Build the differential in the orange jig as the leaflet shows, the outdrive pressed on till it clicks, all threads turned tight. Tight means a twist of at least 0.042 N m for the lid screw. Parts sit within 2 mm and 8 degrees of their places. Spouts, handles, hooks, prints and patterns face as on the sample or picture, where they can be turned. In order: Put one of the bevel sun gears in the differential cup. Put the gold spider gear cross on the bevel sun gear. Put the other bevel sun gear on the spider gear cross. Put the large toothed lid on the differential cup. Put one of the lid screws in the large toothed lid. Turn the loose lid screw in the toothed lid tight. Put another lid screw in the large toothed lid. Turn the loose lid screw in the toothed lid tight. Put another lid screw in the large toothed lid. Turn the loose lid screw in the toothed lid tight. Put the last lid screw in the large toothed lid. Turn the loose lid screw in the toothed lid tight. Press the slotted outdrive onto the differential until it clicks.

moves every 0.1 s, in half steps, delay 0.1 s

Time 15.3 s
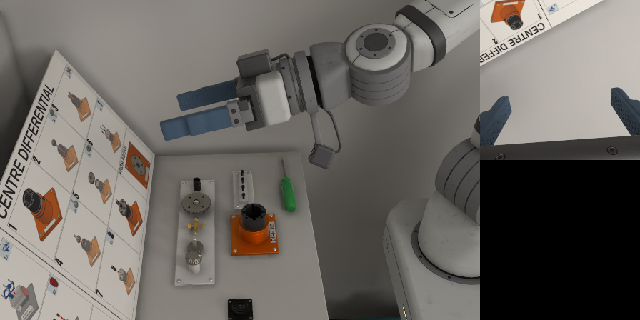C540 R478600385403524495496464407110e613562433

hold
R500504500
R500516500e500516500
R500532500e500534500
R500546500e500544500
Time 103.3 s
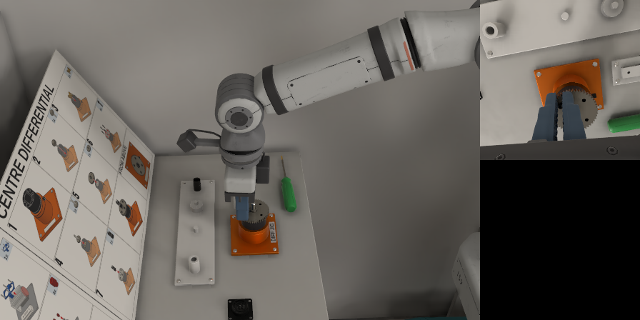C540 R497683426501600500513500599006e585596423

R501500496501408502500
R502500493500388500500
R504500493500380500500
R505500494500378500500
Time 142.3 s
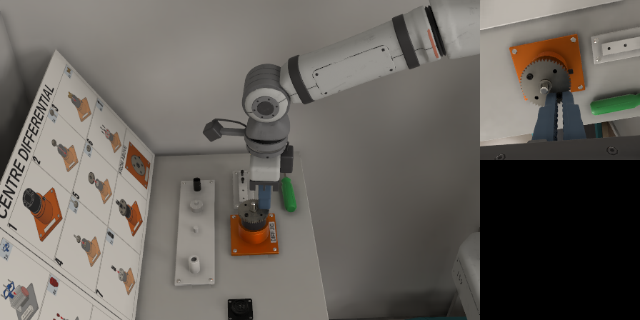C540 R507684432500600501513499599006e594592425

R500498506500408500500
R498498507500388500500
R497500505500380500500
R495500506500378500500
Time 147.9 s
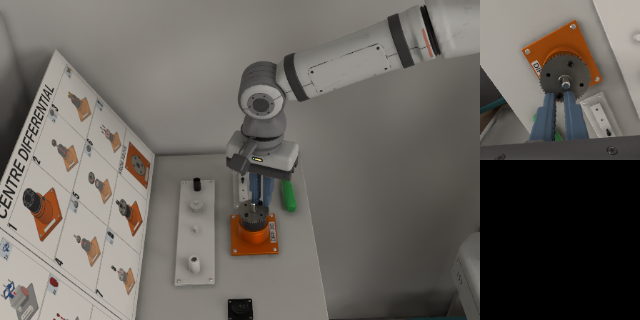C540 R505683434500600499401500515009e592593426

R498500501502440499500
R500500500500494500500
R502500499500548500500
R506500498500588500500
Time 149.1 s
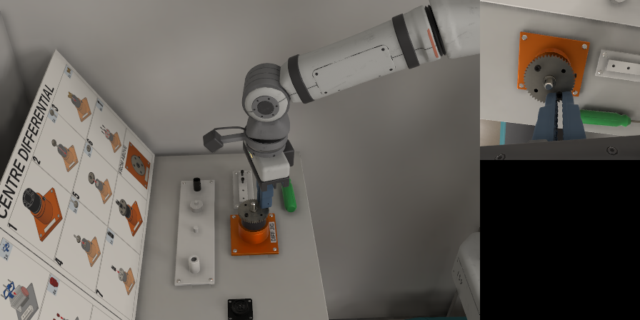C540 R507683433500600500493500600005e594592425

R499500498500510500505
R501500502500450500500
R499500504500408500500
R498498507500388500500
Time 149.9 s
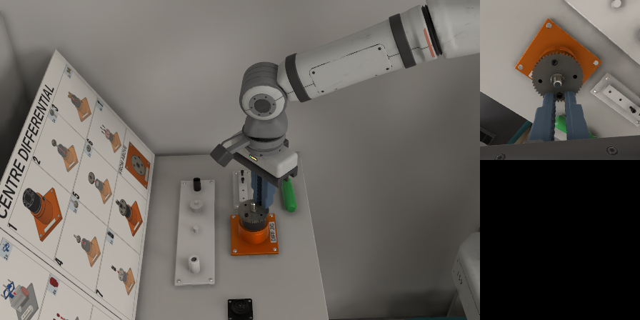C540 R506683434500600500416500555010e593592425

R494500502500384500500
R494500500502396499490
R496500499502440499500
R500500500500494500500
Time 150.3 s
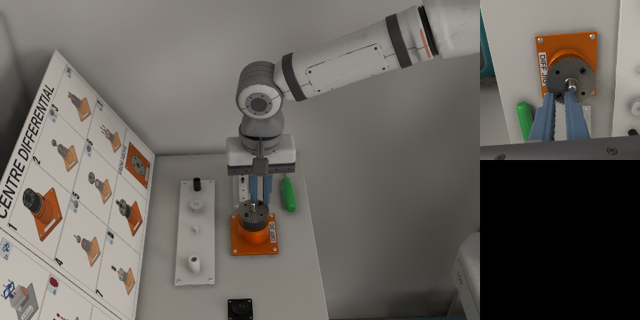C540 R505683434500600500402500480006e592593425

R502500501498550501500
R504500501501588502500
R506500500500610500500
R506500498500618500500
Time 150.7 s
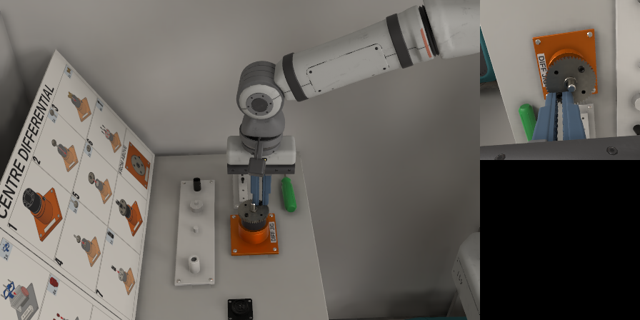C540 R505683434500600500402500521005e593592425

R505500496500620500500
R505500494500620500500
R505500494498620501500
R504500493498618501500
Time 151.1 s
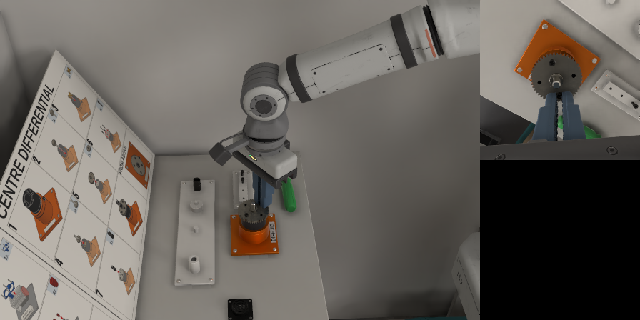C540 R506683433500600500453499589005e594592425

R502498493498600499500
R501498496499570498510
R501498498499510498505
R501500502500450500500
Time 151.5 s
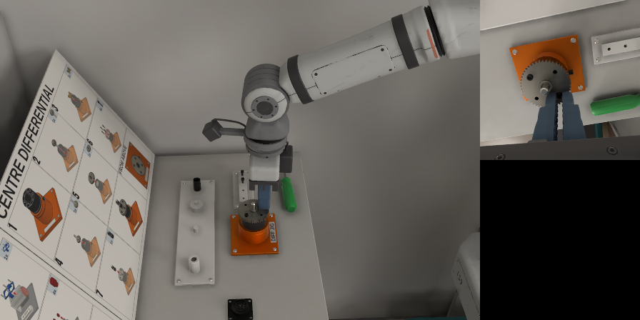C540 R507683432500600500513500599012e594592425

R500500506500408500500
R498500507500388500500
R497500505500380500500
R495500506500378500500
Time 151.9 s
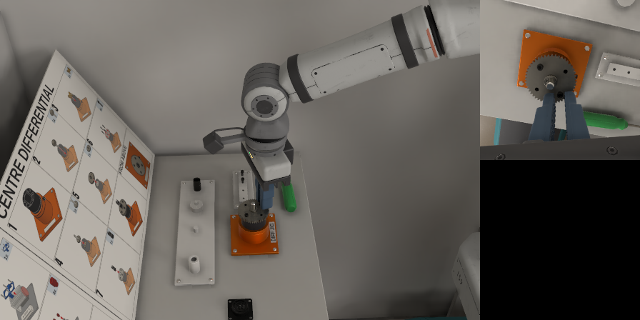C540 R506683433500600500448500585010e593592425

R495498504500378500500
R493500504500380500500
R494500502501384502500
R494500502501394502500
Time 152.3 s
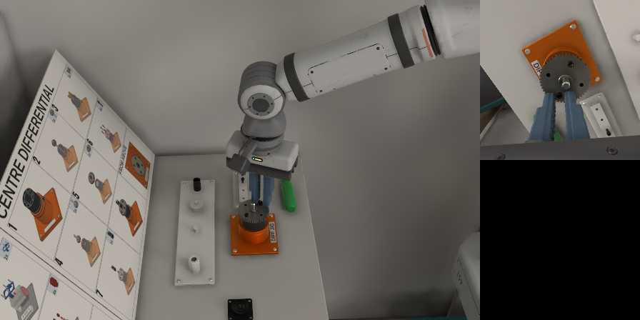C540 R505684434500600500401500515010e592593426

R498498499500434500500
R498500501500474500500
R500500500
hold
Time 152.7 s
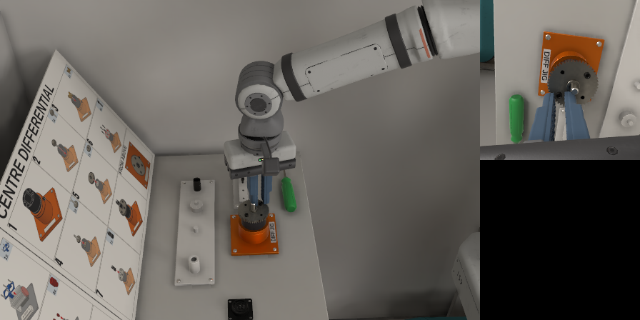C540 R504683434500600500403500474010e592593426

R500500500500502500490
R500500500500508500500
R502500499500522500500
R502500499500554500500
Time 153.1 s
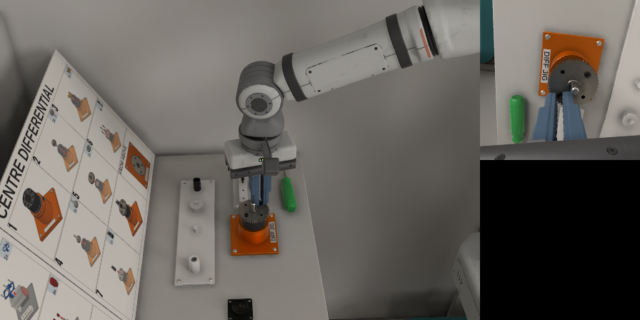C540 R505683434500600500402500481006e592593426

R504500501500586500500
R506500498500608500500
R508500498500618500500
R505500496500620500500
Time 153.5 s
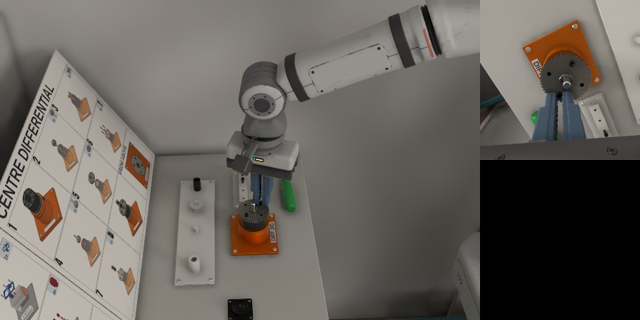C540 R506683434499600500414499551006e593592425

R505498494498620499500
R504498493498620499500
R502498493500618500500
R502498493500600500500
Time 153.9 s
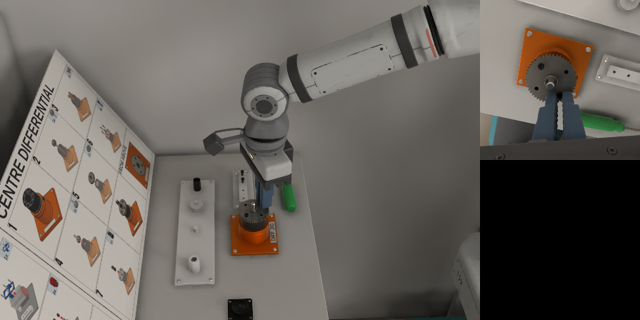C540 R507684433500600500484500599006e594592425

R501498496498570501510
R499498498498510501504
R501498502500450500500
R499500504500408500500
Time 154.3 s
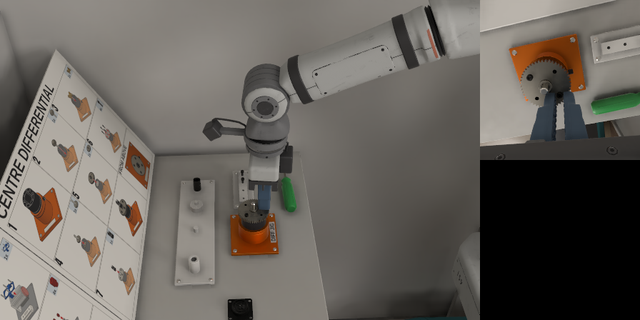C540 R507683433500600500496500600009e594592425

R498500507500388500500
R498500507500380500500
R495500506500380500500
R495500504500380500500
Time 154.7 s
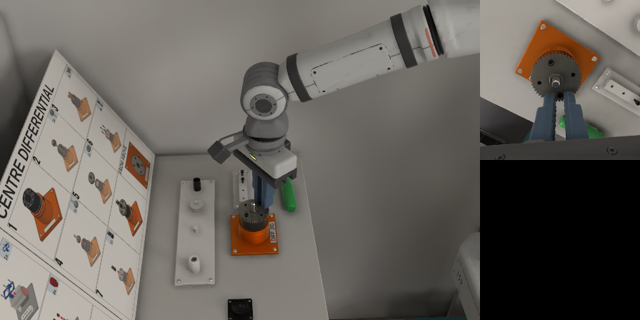C540 R506683434500600500423500564009e593592425

R493500504501380502500
R494500502501382502500
R494500500502394499500
R496500499502432499500
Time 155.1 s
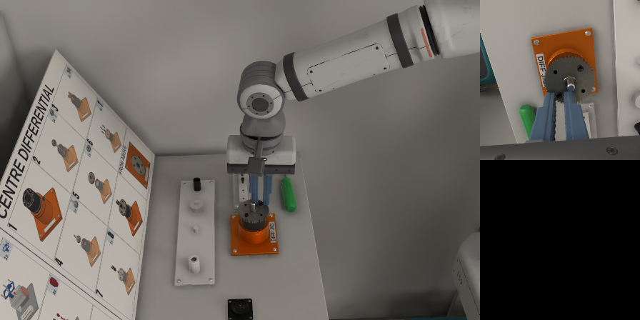C540 R505684434500600500401500486009e592593425

hold
hold
hold
R504500501500536500500
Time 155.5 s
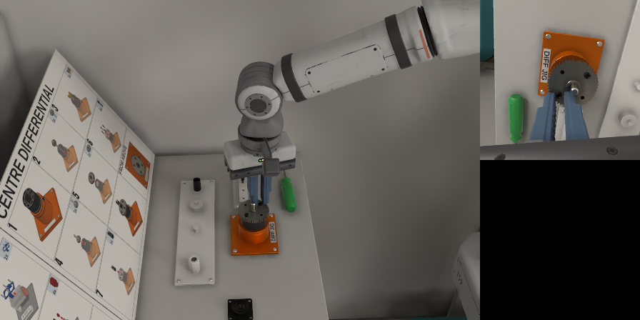C540 R504684434500600500403500475009e592593425

R507500502500572500500
R506500500500590500500
R504500499500584500491
R504500499500554500500
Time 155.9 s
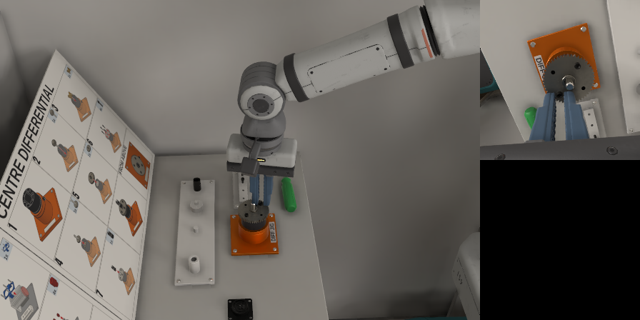C540 R505684434500600500405500530009e592592425

hold
hold
R500498500500504500500
R502498499500528500500
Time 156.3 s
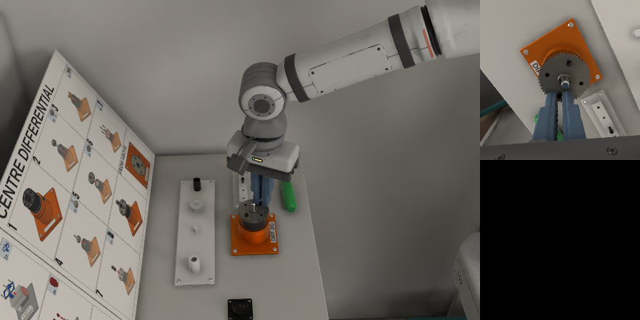C540 R506684434500600500408500540005e593592425

R504498499498552501500
R504498499498566501500
R503498497500568500500
R503498497500568500500
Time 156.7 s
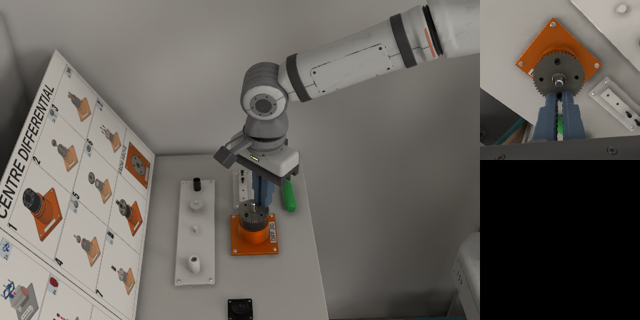C540 R506684434500600500434500575005e593592425

R503498497500568500500
R503498497499570498500
R501498496499564498500
R501498498500540500500
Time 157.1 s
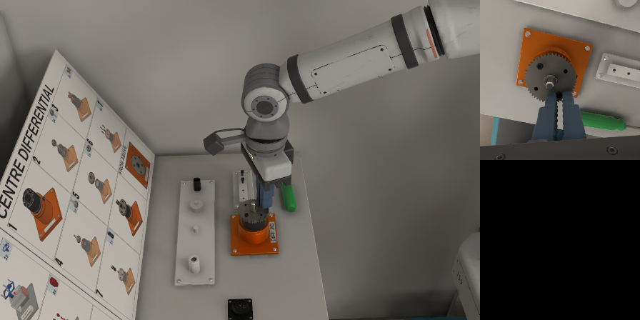C540 R507684433501600500476500597006e593592425

R500498500501516502500
R500498500
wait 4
R500496500
hold
hold
R500496500498500501510
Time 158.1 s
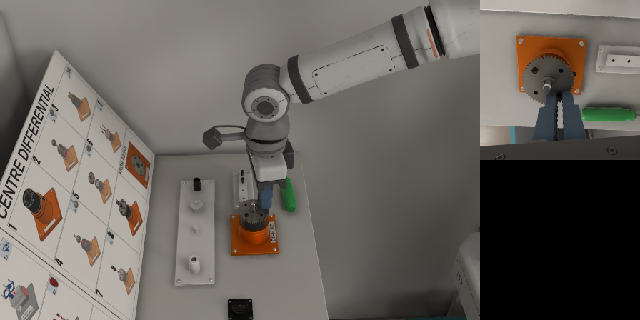C540 R507684433500600500483500599006e594592425

R500496500498500501506
R500496500500500500500
hold
R500496500
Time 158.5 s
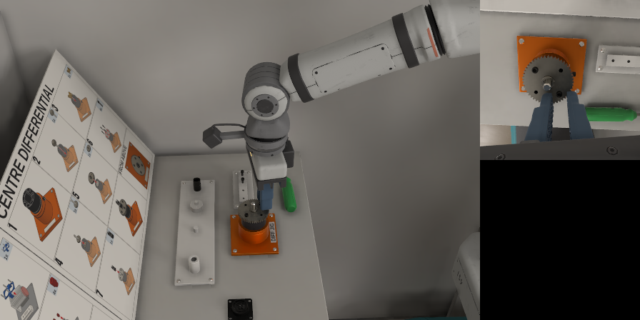C540 R507683433500600500483500599012e594592425

R502488499
R501474502
R498462507
R493462519
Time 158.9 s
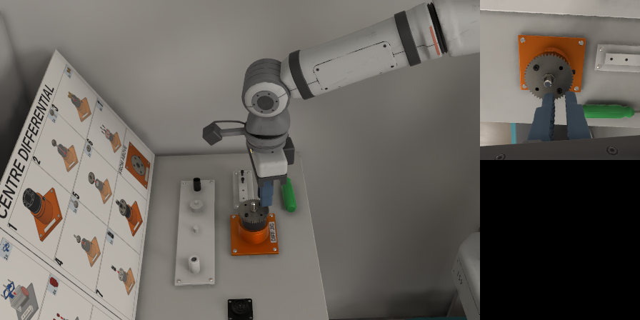C540 R507679433500600500483500599012e595591425

R486476538500498500500
R478492559500496500500
R470502578500496500500
R467516585500496500500
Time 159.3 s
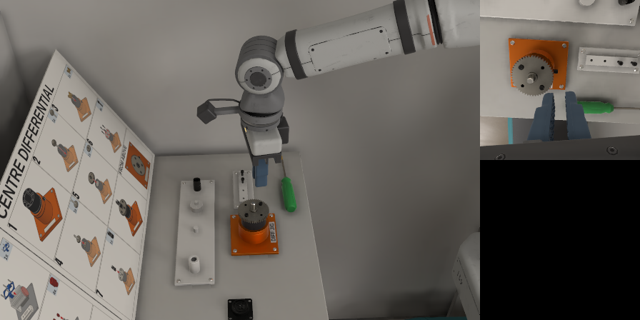C540 R503675443500600500482500598012e591593429

R468536581500496500500
R474550566500496500500
R481556548502496499500
R488550529502496501500
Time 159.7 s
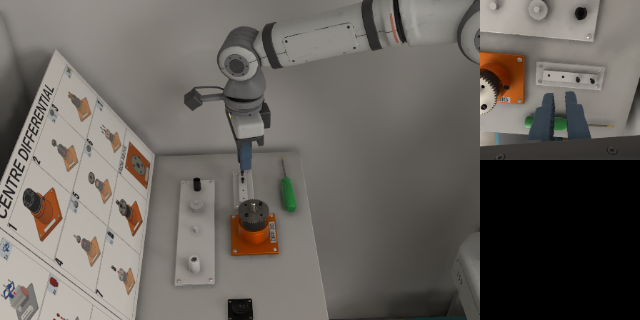C540 R497683458500600499479501598012e582599435

R495536516
R499518509
hold
hold
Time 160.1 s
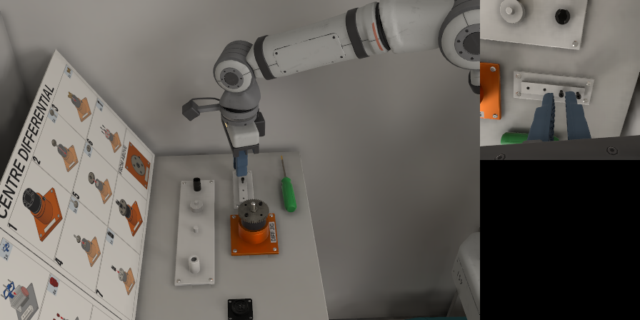C540 R496690462500600500477500597012e580600437

hold
R500506500
R498512501
R498518501
R500522500
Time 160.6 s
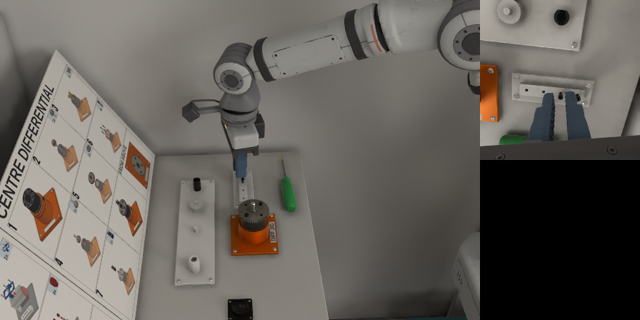C540 R495691462500600500477500597012e579601437

R500520500
R500516500
hold
hold
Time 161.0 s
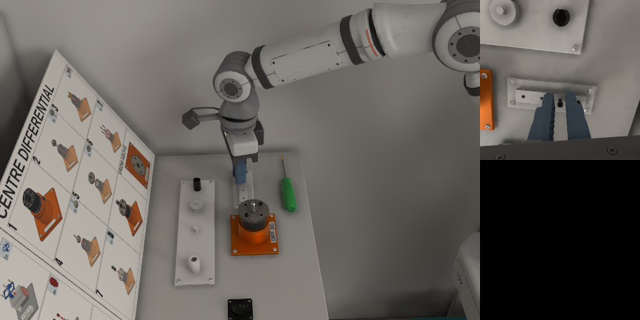C540 R495695462500600500477500597012e578601437

hold
R500500500500500500488
hold
hold
hold
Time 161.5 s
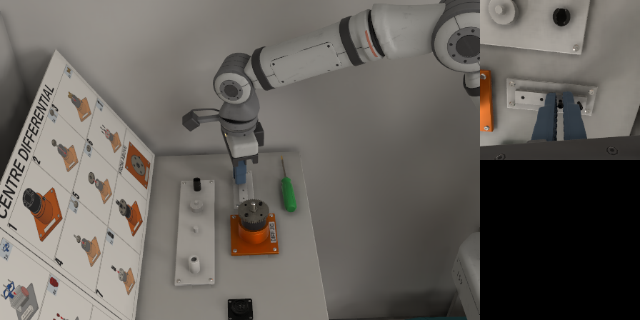C540 R495695462500600500477500597006e578601437

hold
hold
hold
hold
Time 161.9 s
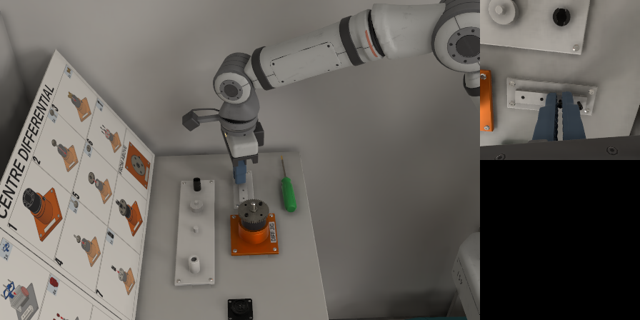C540 R495695462500600500477500597005e578601437

hold
hold
R500502500
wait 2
R500492500
R500478500
R500452500
R501434498500498500500
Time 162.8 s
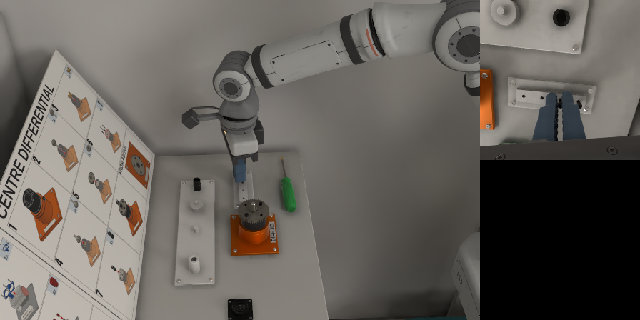C540 R495692462500600500477500597005e580600437

R501426491
R502432479
R502452453
R504474430499498498500
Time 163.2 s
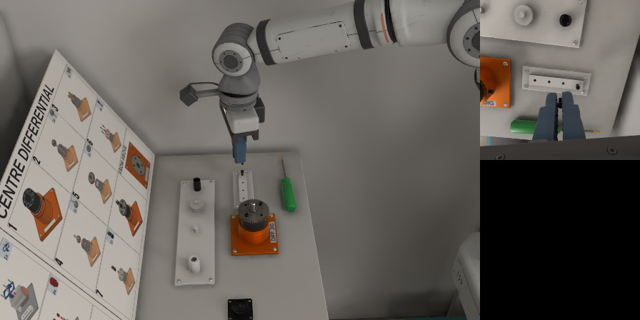C540 R496678458500600500476500597005e584597434

R504490409
R504498403498498501500
R505502413
R503504434
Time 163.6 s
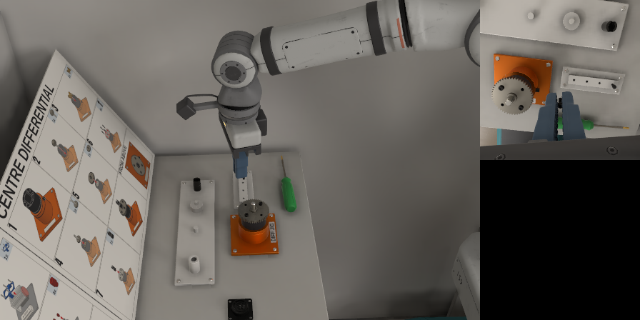C540 R496676440500600500475500597005e587595427

R500510460
R500512481
R501510496500498500500
hold
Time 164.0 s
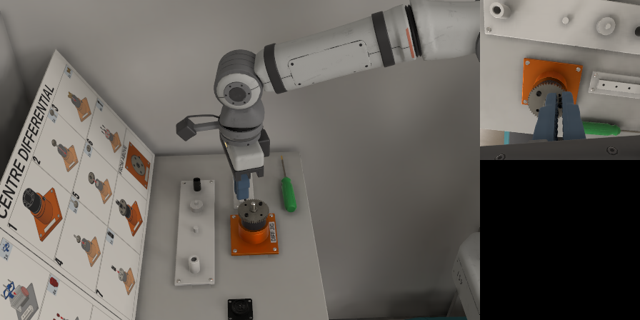C540 R497678432500600500475500597005e587595425

hold
hold
R502502499
R502506499
R500508500
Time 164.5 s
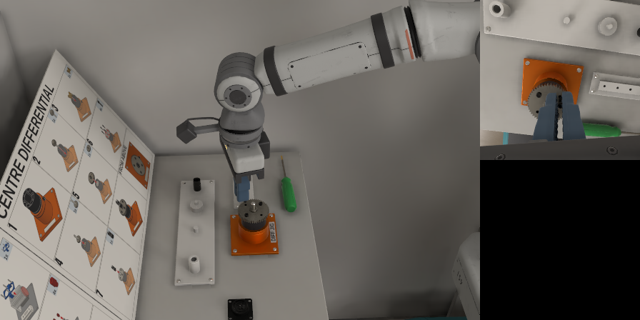C540 R497679432500600500474500597005e587595425

R500508500
R500508500
R500508500
R500510500
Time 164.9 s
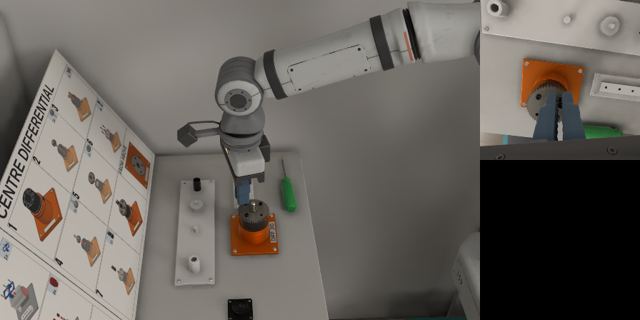C540 R497680432500600500474500597005e586595425

R500508500
R500506500
hold
hold
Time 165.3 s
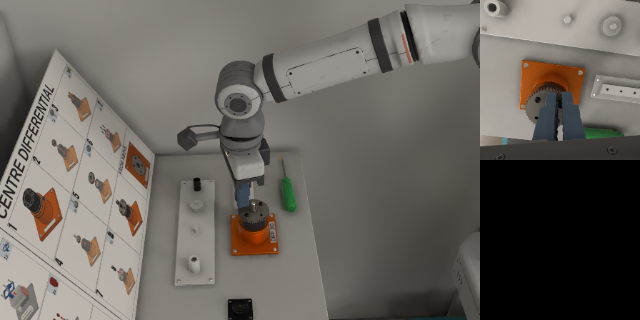C540 R497682432500600500474500597005e586596425

hold
R500502500
R500506500500504500500
R501506502500520500500
R499502502500542500500
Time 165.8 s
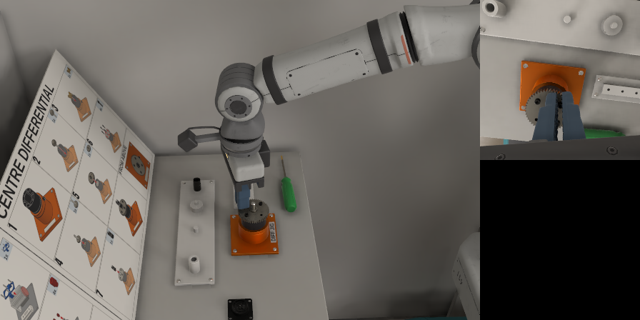C540 R497683432500600500480500598005e585596425

R499502504500572500500
R500502506500596500500
R502502506500612500500
R504502507500618500500
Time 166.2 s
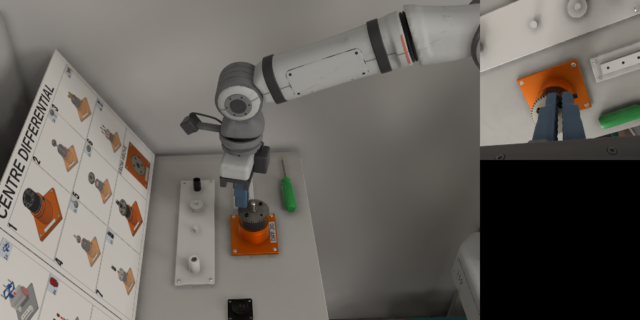C540 R497683433500600500542500591005e585596425

R504502505500620500500
R506502505500620500500
R506502505500618500500
R507502502500610500500
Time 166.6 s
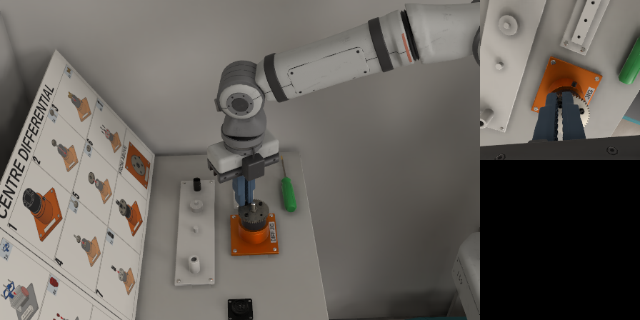C540 R498683434500600500596500527005e586595426

R504502501500586500500
R504502501500554500510
R500502500500500500505
R496502501500446500500
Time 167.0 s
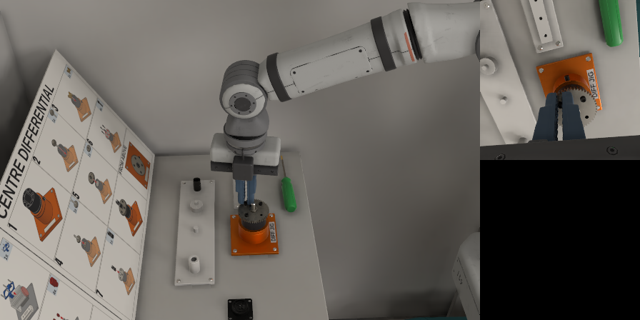C540 R499683434500600500600500490010e587595426

R496502499500408500500
R495500497500388500500
R494500495500380500500
R494500495500378500500
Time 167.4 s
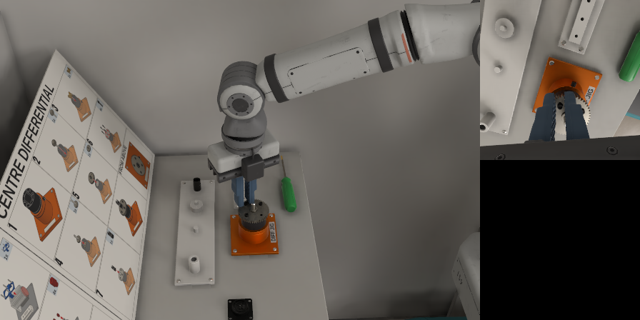C540 R497683434500600500579500561010e586596426

R496500495500378500500
R496500495500380500500
R498502494500384500500
R500502494501396502490
